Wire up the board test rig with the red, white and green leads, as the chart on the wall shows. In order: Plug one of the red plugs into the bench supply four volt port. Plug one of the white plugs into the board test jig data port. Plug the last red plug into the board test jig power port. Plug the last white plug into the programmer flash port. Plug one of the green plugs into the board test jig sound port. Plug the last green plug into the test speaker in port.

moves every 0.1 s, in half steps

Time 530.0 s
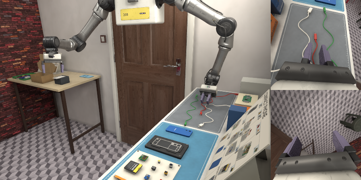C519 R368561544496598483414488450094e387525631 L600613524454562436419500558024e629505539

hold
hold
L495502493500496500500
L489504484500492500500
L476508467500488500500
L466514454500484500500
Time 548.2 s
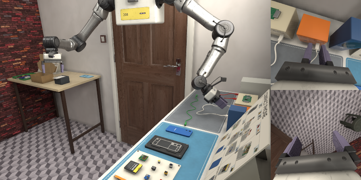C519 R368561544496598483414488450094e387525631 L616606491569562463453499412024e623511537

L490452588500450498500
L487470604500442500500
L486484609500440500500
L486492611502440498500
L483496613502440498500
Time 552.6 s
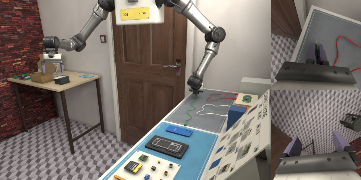C519 R368561544496598483414488450094e387525631 L608615587536562570589500454009e628518575

L519416475500536500500
L526418462500550500500
L534436442502558500500
L546458424502558498500
L550476412500558498500
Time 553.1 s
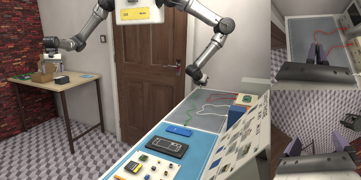C519 R368561544496598483414488450094e387525631 L618599572564562545558500418009e636506564

L551486410500558500500
L549494410500558500500
L547500408498558500500
L547508408498560500500
L544516411500560500500
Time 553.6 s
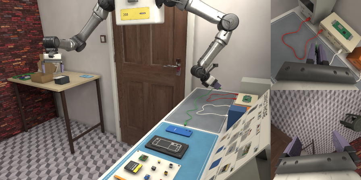C519 R368561544496598483414488450094e387525631 L630598549578562509511500401009e637501554

L541532418500558500500
L533548427498558500500
L523560446500556500500
L517562465500552502500
L513552478500542502500
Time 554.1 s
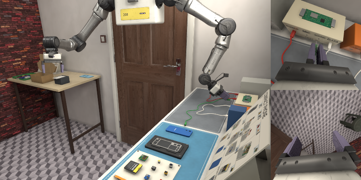C519 R368561544496598483414488450094e387525631 L639611532572561468459500409009e633506554

L511538486500530502500
L508522491500514502500
L505510497500504500500
hold
hold
hold
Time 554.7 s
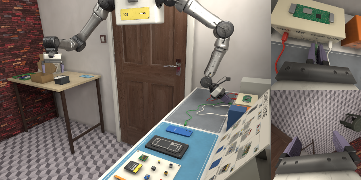C519 R368561544496598483414488450094e387525631 L640617530567561458447500415009e632510555

L504500499
L507500495
L509500494
L509500494
L512498492
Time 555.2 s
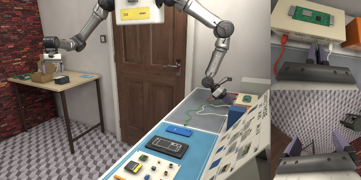C519 R368561544496598483414488450094e387525631 L642617528567562458447500415009e632509555

L514496491498500500500
L516496489498500498500
L521496488
L521494486499500496500
L524494484497500495500
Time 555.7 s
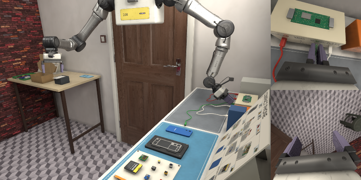C519 R368561544496599483414488450094e387525631 L644617527567562458447500415009e632508554

L524492484
L524492484
L512496492
L507498495498500498500
L502500500500500500500
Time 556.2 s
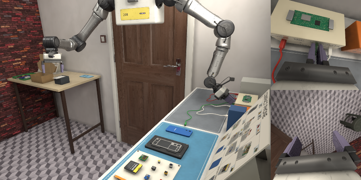C519 R368561544496598483414488450094e387525631 L645616527567561458447500415009e632509554

L497502504
L495504503502500502500
L495504503502500502500
hold
hold
L498500502500500500500
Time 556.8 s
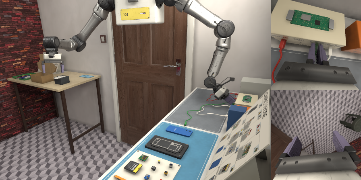C519 R368561544496598483414488450094e387525631 L645617527567562458446500416009e632509555

hold
hold
hold
L500500500
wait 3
L500500500500500500510
L500500500500500500509
hold
hold
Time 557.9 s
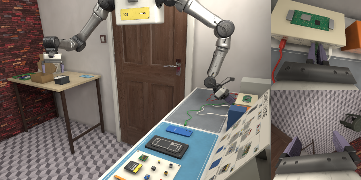C519 R368561544496598483414488450094e387525631 L645617527567561458446500416009e632509555

hold
hold
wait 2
L495488505500500500505
L486472507
L475444501502508502500
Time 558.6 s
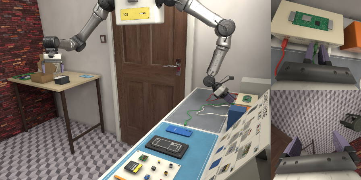C519 R368561544496598483414488450094e387525631 L644614528566562458446500416023e633506554

L459422490500518500500
L436428473500534500500
L408452459500548500500
L395474452500556500500
L389486451498558500500
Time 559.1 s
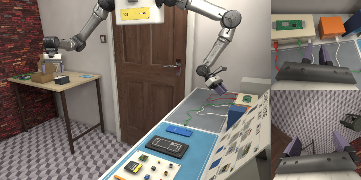C519 R368561544496598483414488450094e387525631 L627599521551562441424500435023e638496548

L388494451498558500500
L385498452500558500500
L385500452500558500500
L387504453500558500500
L387512455500558502500
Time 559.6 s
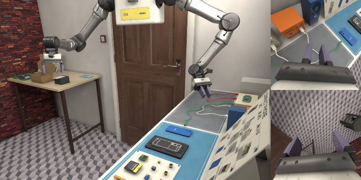C519 R368561544496598483414488450094e387525631 L597597508514562423402500483023e634501545

L388520457500558502500
L400536461500556500500
L413552468500552500500
L437558477500540500500
L462554484500528500500
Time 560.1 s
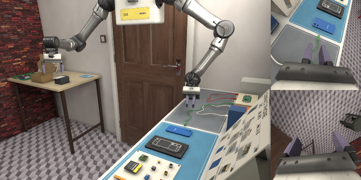C519 R368561544496598483414488450094e387525631 L569608497473561426406500534023e625511542

L484536491500514500500
L495516495
L498506498
hold
L500500500
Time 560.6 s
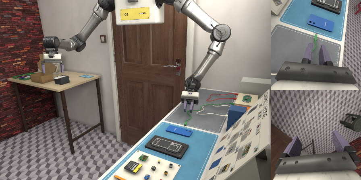C519 R368561544496598483414488450094e387525631 L567613496468561428408500540023e622515542

hold
hold
hold
L490510478e484508487
L480520455
L474528446
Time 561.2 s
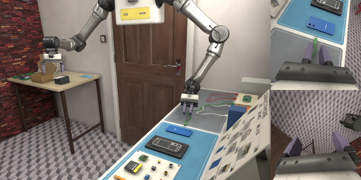C519 R368561544496598483414488450094e387525631 L564616489468561428408500540023e619517540

L479534455502498500500
L486532467
L490528478
L496520489
L498512498
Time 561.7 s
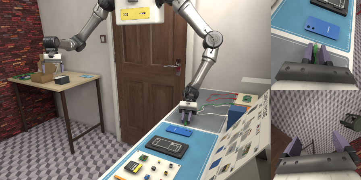C519 R368561544496598483414488450094e387525631 L561624483469562428408500539023e610524538

hold
hold
hold
L500502500500500500477
hold
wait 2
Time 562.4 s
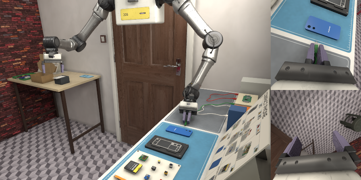C519 R368561544496598483414488450094e387525631 L561624482469562428408500539013e610524538

hold
hold
hold
hold
L500492502
L500478502500498500500
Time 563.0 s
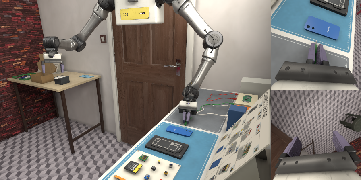C519 R368561544496598483414488450094e387525631 L561623483469562428408500539009e610524538

L505452497500492500500
L509430494498484500500
L516418491498468500500
L525418489500452502500
L542432482500446500500
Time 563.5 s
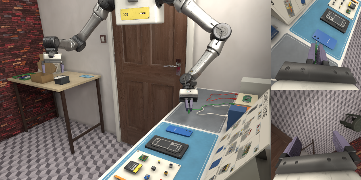C519 R368561544496598483414488450094e387525631 L564605481487562422401499517009e620514537

L562448476500444498500
L575468470500444500500e510484492
L584486468498444500500e502492492
L586502466498442500500
L581518472500442500500
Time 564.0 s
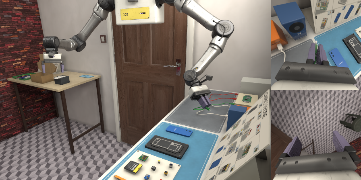C519 R368561544496598483414488450094e387525631 L587599473532562428409499459009e622511535

L566540479500444500500
L550558484500446500500
L537564489500446500500
L528558493500450500500
L519546498500462500500
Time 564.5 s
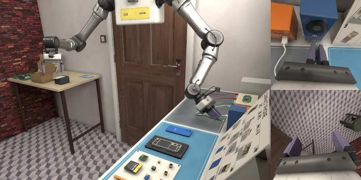C519 R368561544496598483414488450094e387525631 L599613469562562451438499421009e608524535

L513532496500474500500
L507518495
L503508496500496500500
hold
hold
hold
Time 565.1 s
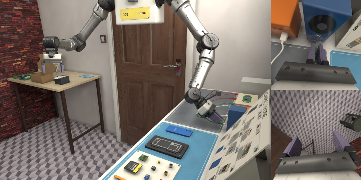C519 R368561544496598483414488450094e387525631 L601617469566562457445500416009e601527534

L505500497
L509500496
L509498494
L509498494
L512498492500500498500
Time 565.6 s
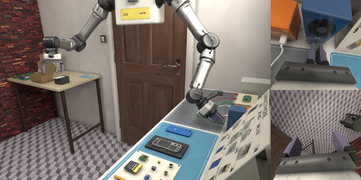C519 R368561544496598483414488450094e387525631 L603617468566562457445500416009e602527533

L514498491
L516496489498500498500
L521496488
L523494486
L526494485497500495500
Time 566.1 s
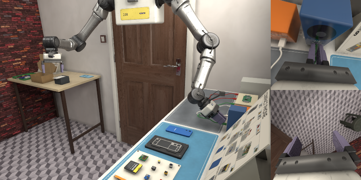C519 R368561544496599483414488450094e387525631 L604617466566562457445500416009e602526533

L526492485
L523492486
L514494493498500498500
L509496496
L502500498500500500500
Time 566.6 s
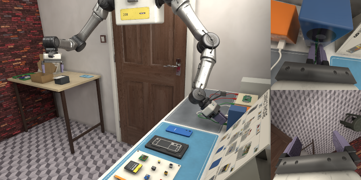C519 R368561544496598483414488450094e387525631 L605617466566562456445500416009e602526533

L498502502
hold
L497502504502500500500
hold
hold
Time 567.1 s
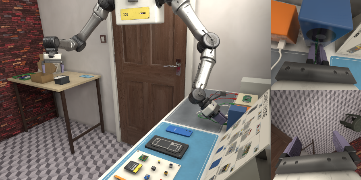C519 R368561543496598483414488450094e387525631 L605617466566562457445500416009e602527533

L497502504500500502510
L497502504500500502509
hold
hold
hold
hold
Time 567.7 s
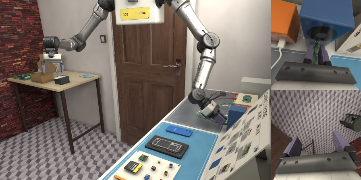C519 R368561544496598483414488450094e387525631 L605617466565562457445499416018e602527533

hold
hold
L496486501500500500527
L493466505
L491430513
L493402525500498498500
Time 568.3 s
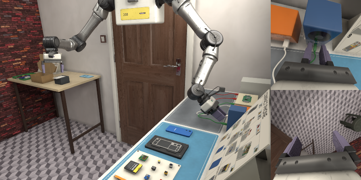C519 R368561544496598483414488450094e387525631 L604611467565562457445499416025e609522534

L496400550499498496500
L497416575
L500448602499500496500
L501476616497500495500e541470529
L497492624
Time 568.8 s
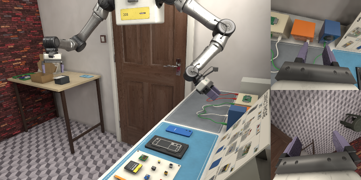C519 R368561544496598483414488450094e387525631 L602590490567559456445500416045e626509540

L499498618499500496500
L499502598
L499502575498498498500
L499500545
L500502522
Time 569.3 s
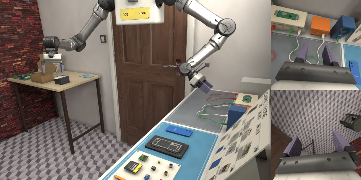C519 R368561544496598483414488450094e387525631 L602589513569557455445500416045e630508547

L500500508500500500500
hold
L500500500
hold
hold
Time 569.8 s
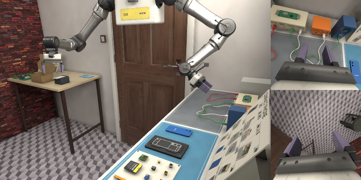C519 R368561544496598483414488450094e387525631 L602590514569557455445500416045e630508547

hold
hold
hold
hold
hold
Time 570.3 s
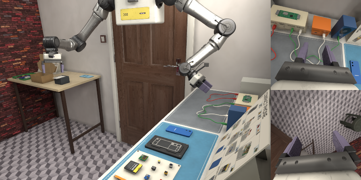C519 R368561544496598483414488450094e387525631 L602590514569557455445500416045e630508547

hold
hold
hold
hold
hold
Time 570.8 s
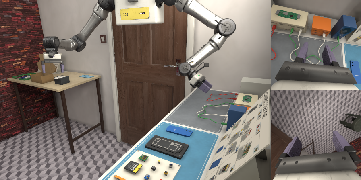C519 R368561544496598483414488450094e387525631 L602590514569557455445500416045e630508547

done
